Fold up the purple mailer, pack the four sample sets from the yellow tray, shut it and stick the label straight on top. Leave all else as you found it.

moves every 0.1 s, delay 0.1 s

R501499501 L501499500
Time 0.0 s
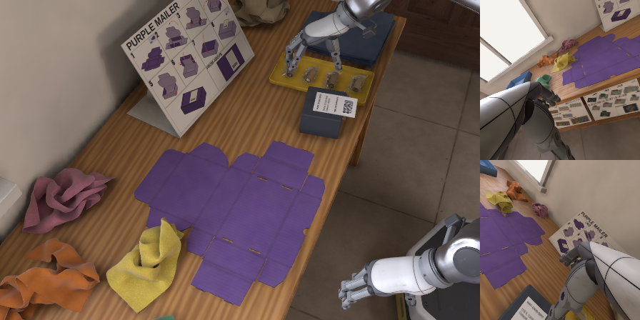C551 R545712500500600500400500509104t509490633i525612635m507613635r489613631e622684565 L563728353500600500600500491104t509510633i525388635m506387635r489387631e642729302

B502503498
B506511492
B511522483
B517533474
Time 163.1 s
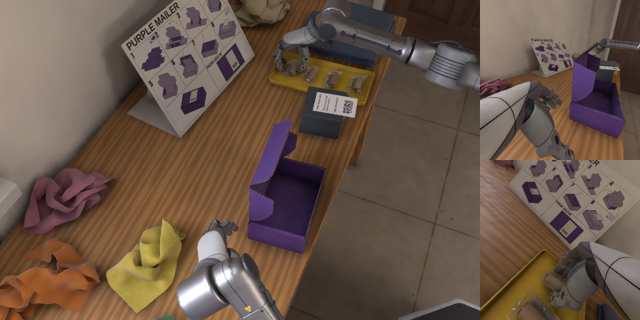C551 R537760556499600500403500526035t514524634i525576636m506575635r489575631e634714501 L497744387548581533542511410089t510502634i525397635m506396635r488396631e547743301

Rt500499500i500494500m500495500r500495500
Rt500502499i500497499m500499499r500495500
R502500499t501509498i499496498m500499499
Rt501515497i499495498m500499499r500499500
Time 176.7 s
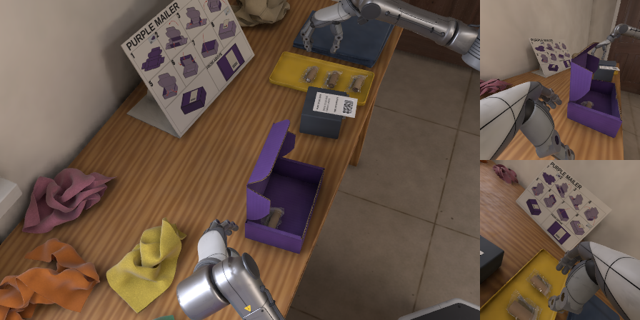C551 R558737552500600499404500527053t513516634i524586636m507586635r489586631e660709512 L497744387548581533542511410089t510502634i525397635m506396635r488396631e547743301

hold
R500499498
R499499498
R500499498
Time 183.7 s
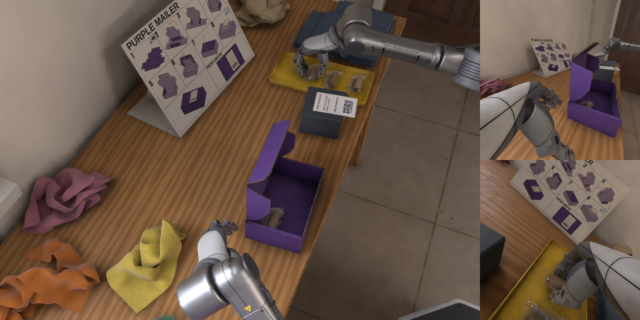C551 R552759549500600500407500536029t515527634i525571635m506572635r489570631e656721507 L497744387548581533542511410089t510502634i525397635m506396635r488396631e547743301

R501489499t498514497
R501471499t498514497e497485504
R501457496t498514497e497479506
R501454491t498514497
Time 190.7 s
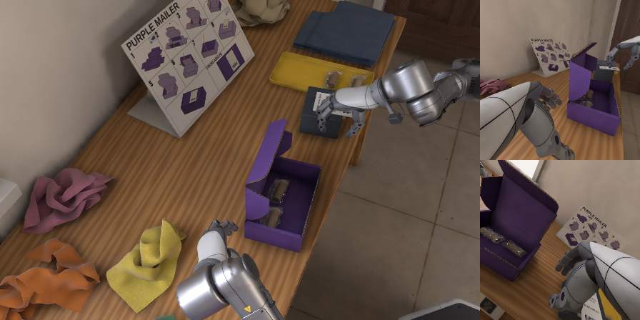C551 R559734468489599504407488534050t513518634i525584636m506584636r489584631e651727503 L497744387548581533542511410089t510502634i525397635m506396635r488396631e547743301

R511501557499501498500
R510501557499501498500
R510502557500501498500
R510502558500500498500
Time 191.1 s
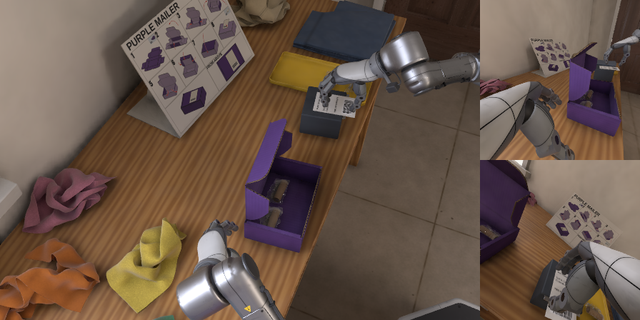C551 R563735492493600502407492535053t513516634i525586636m507585635r489586631e667722509 L497744387548581533542511410089t510502634i525397635m506396635r488396631e547743301

R510502557500500498500
R510501557500501498500
R510502557500501498500
R510502557499501498500
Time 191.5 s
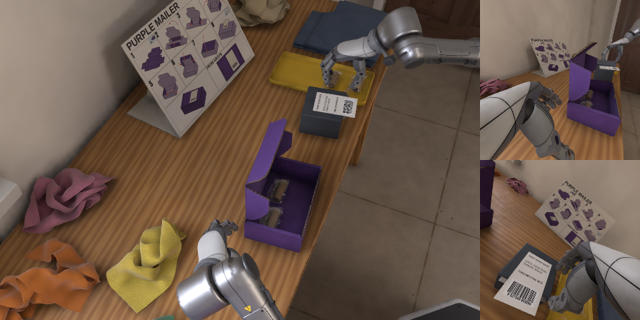C551 R568736516496600501407496535053t513516634i525586636m507585635r489586631e677716512 L497744387548581533542511410089t510502634i525397635m506396635r488396631e547743301

R510501557499501498500
R510501557500501498500
R509501552
R506500533501501499500
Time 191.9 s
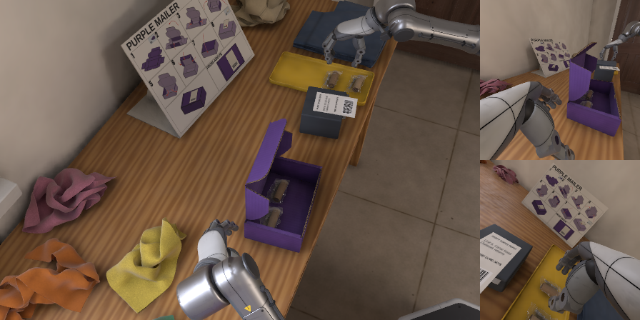C551 R572737539499600499407500536053t513516634i525586636m507585635r489586631e679712513 L497744387548581533542511410089t510502634i525397635m506396635r488396631e547743301

R503499512
R501498500
hold
hold
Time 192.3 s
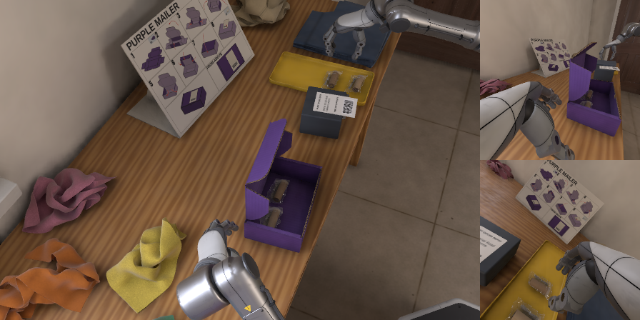C551 R573737545500600500407500537053t513516634i525586636m507585635r489586631e679710513 L497744387548581533542511410089t510502634i525397635m506396635r488396631e547743301

hold
R500499498
R500499497
hold
hold
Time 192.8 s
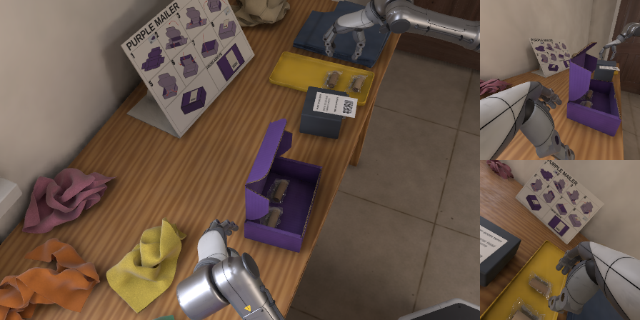C551 R573737545500600500407500537053t513516634i525586636m507585635r489586631e679711513 L497744387548581533542511410089t510502634i525397635m506396635r488396631e547743301

hold
R495508497t500501500i500499500m500499500r500499500
R490517495500501500500
R486522494500502500500
R487522495
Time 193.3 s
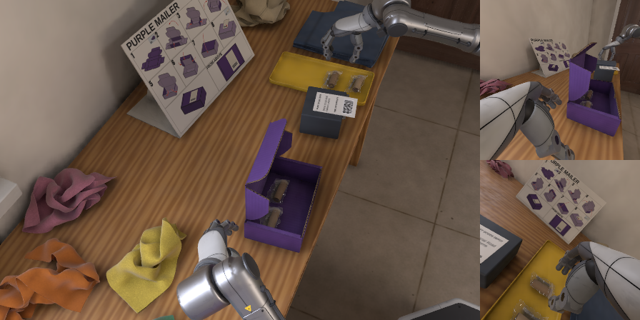C551 R571741544500600500407500537052t513517634i525585636m507585635r489586631e677713513 L497744387548581533542511410089t510502634i525397635m506396635r488396631e547743301

R492525496
R498528498
R501527499
R502523499
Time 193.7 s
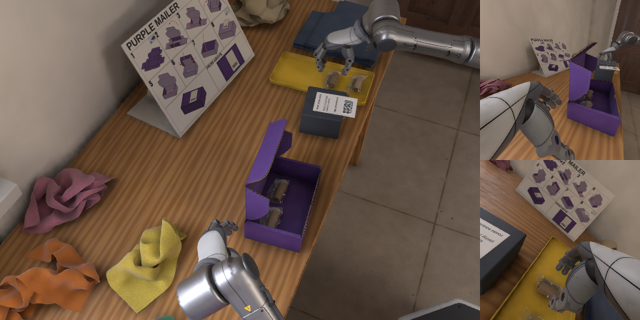C551 R567751543500600500408500538051t513517634i525585636m507585635r489585631e674719511 L497744387548581533542511410089t510502634i525397635m506396635r488396631e547743301

R501516499
R501510499
R500505499
hold
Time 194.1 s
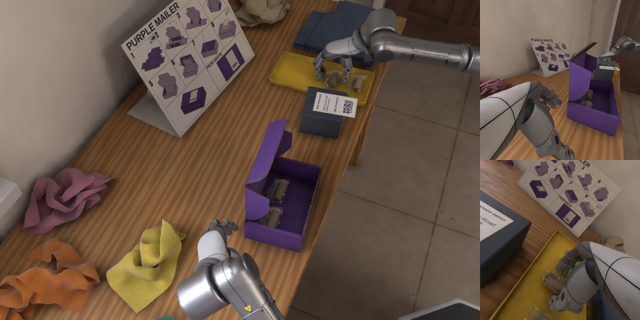C551 R567759543500600500408500538051t513517634i525585636m507585635r489585631e675722510 L497744387548581533542511410089t510502634i525397635m506396635r488396631e547743301

hold
Rt500502500i500498500m500498500r500498500
Rt501505500i500494500m500495500r500495500
Rt501505500m500495500
Rt501505500i500494500m500495500r500495500
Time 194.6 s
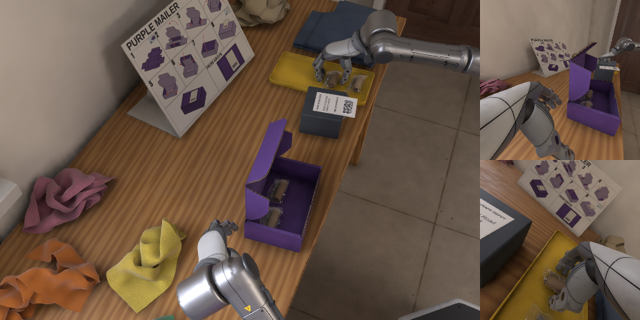C551 R567760543500600500408500538047t513519634i525582636m507582635r489583631e675723509 L497744387548581533542511410089t510502634i525397635m506396635r488396631e547743301

R501499499t501505500i500494500m500495500r500495500
Rt500500499i500494500m500499500r500495500
Rt500504499i499497499m500499499r500494500
Rt501510498i499496498m500498499
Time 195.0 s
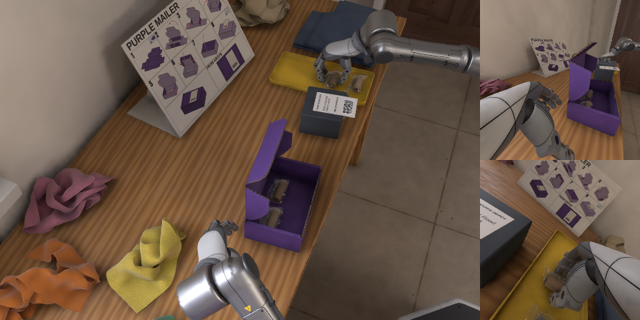C551 R567760543500600500408500538040t514522634i525577636m507578636r489576631e675723509 L497744387548581533542511410089t510502634i525397635m506396635r488396631e547743301

Rt501516497i499494498m500496499
Rt501513497i500493498m500496499r500498500
Rt500510498i500492498m500496499r500497499
Rt500509498r500496499
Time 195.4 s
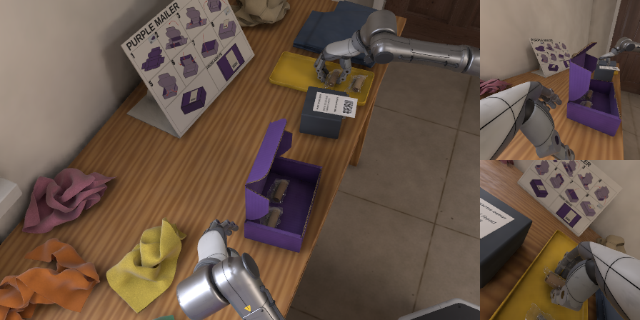C551 R567760543500600500408500538030t515529633i525574635m507575635r489573632e675723509 L497744387548581533542511410089t510502634i525397635m506396635r488396631e547743301

Rt500510498
Rt500510498i499492499r500497499
Rt500511498
Rt500511498
Rt500512498i499491498m500497500
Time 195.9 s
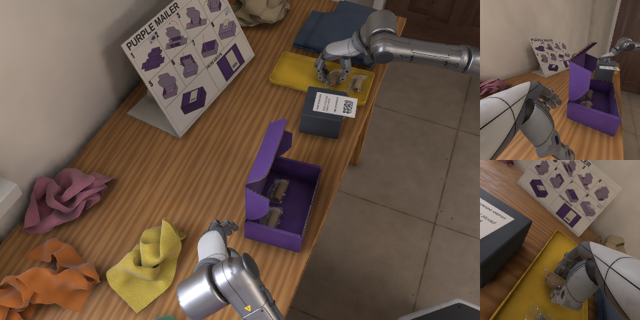C551 R567760543500600500408500538030t515528633i525573635m507574635r489572631e675723509 L497744387548581533542511410089t510502634i525397635m506396635r488396631e547743301

Rt500512498r500498500
Rt500512497
Rt500513497
Rt500513497
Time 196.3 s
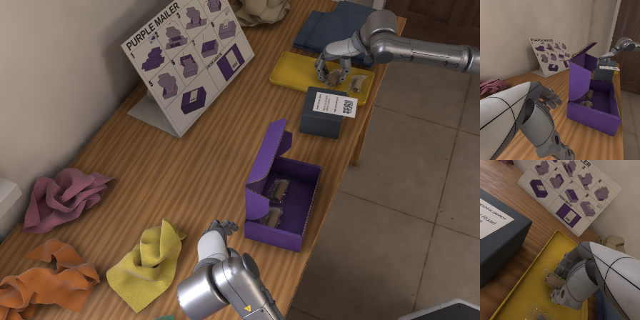C551 R567760543500600500408500538029t515528634i525573635m507574635r489572631e675723509 L497744387548581533542511410089t510502634i525397635m506396635r488396631e547743301

Rt500512497r500497499
R501499499t500512497
Rt500512497
Rt500512497r500498500
Rt500512497
Rt500512497
Rt500512497m500497499r500497499
Rt500512497
Rt500512497
Rt500512497
Rt500512497
R500498499t500512497
Rt500512497
Rt500512497
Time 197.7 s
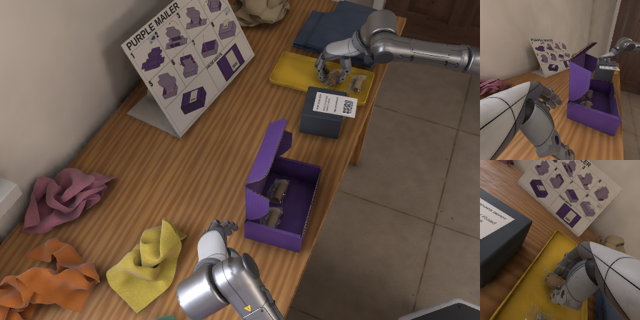C551 R567760543500600500408500538029t515528634i525573635m507574635r489572631e675723509 L497744387548581533542511410089t510502634i525397635m506396635r488396631e547743301

Rt500512497r500498500
Rt500512497
R501498499t500512497
Rt500512497
Rt500512497r500497499
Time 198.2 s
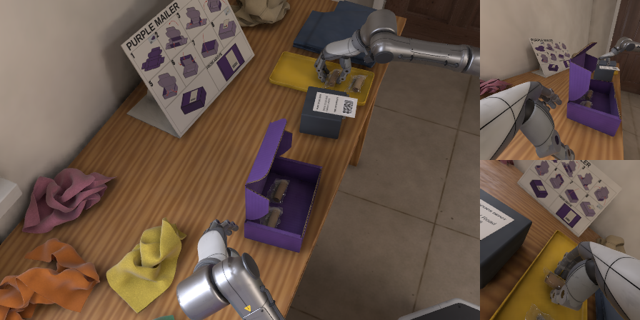C551 R567759543500600500408500538029t515528634i525573635m507574635r489571632e675722510 L497744387548581533542511410089t510502634i525397635m506396635r488396631e547743301

Rt500512497
Rt500512497
R500496499t500512497r500498500
R500480499t500512497i499491498
R501463498t500512497
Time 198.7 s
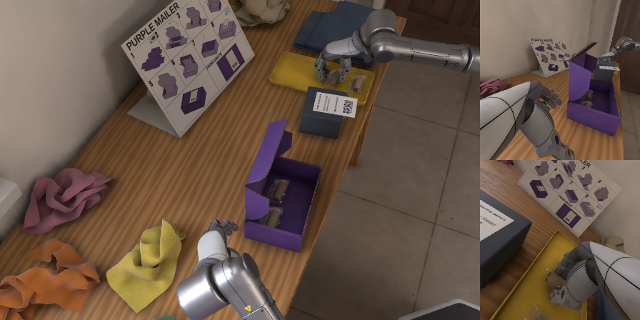C551 R567759543500600500408500538029t515528634i525573635m507574635r489571631e675722510 L497744387548581533542511410089t510502634i525397635m506396635r488396631e547743301

R501455494t499512497r500497499
R499458487t499512497
R497470474500500501500t499512497
R495482461500499502500t499512497r500498500
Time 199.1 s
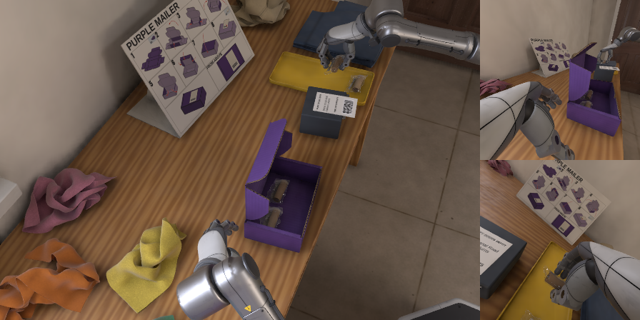C551 R567742540500600500408499538029t515528634i525573635m507574635r489570631e674716512 L497744387548581533542511410089t510502634i525397635m506396635r488396631e547743301

R495490451500498502500t499512497r500499500
R494492446501498502500t499512497r500498500
R493494444501498502500t499512497
R493495443500498502500t499512497
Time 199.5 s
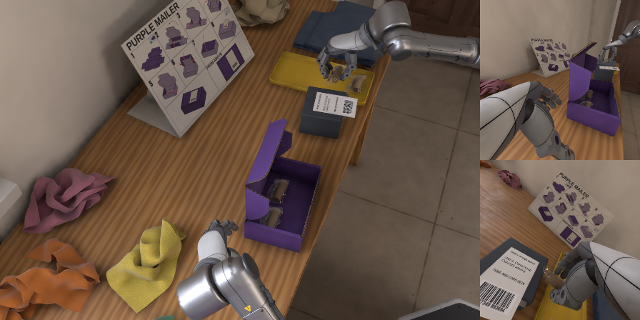C551 R564738520496600502407496537029t515528634i525573635m507574635r489570632e674717511 L497744387548581533542511410089t510502634i525397635m506396635r488396631e547743301

R493494443500498502500t499512497r500497499
R493494443500499502500t499512497
R493494444500499502500t499512497
R493494444500498502500t499512497r500498499e474508493
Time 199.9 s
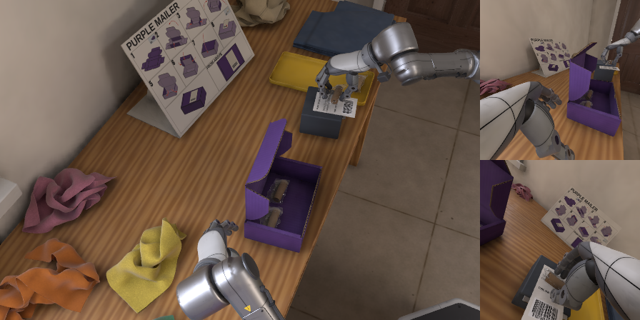C551 R560736497493600503407493535029t515528634i525573635m507573635r489570631e668721509 L497744387548581533542511410089t510502634i525397635m506396635r488396631e547743301

R493494444501498503500t499512497e472507492
R493495444501498502500t499512497e468509489
R491495444500498502500t499512497r500499500e463510486
R489496445500498502500t499512497
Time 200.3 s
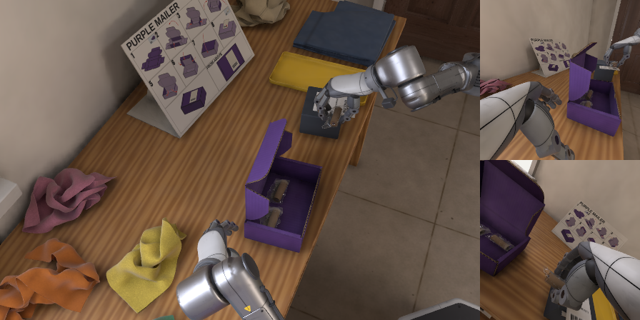C551 R557734475490599504406489533029t515528634i525573635m507573635r489569631e657725506 L497744387548581533542511410089t510502634i525397635m506396635r488396631e547743301

R488498446501499503500t499512497
R486499446501499503500t499512497i499490497
R484500446501500503500t499512497
R483500447501500503500t499512497
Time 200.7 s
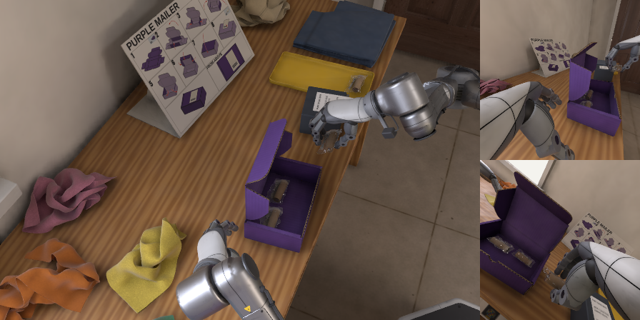C551 R551734453485599505406484531029t515528634i525573635m507573635r489570631e641729498 L497744387548581533542511410089t510502634i525397635m506396635r488396631e547743301

R482500447501500504500t499512497
R482501448501499504500t499512497
R480504450500499504500t499512497i499491498e465502467
R477507453500500503500t499512497e468501468
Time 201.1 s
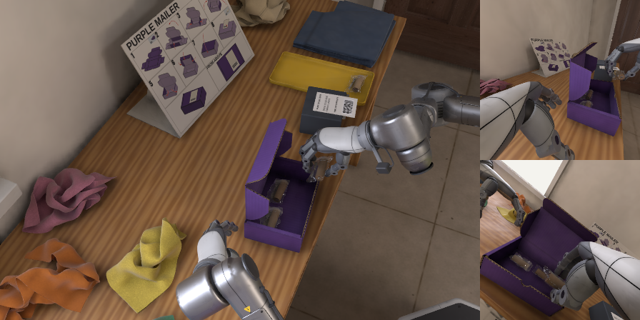C551 R542734432481598507407479531029t515528634i525573635m507573635r489570631e623732486 L497744387548581533542511410089t510502634i525397635m506396635r488396631e547743301

R471512460500500503500t499512497
R467518467t499512497
R470523476499500498500t499512497
R478525485498500493500t499512497
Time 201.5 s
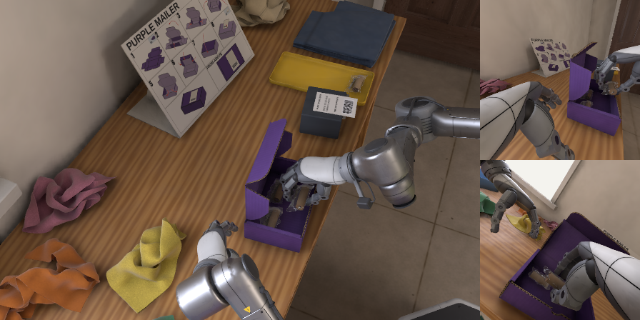C551 R529740416479597507408477531029t515528634i525573635m507573635r489570631e611733473 L497744386548581533542511410089t510502634i525397635m506396635r488396631e547743301

R488527493496499488500t499512497
R495528499494499485500t499512497e497502493
R499528502493500484500t498512497
R500524502494500485500t498512497
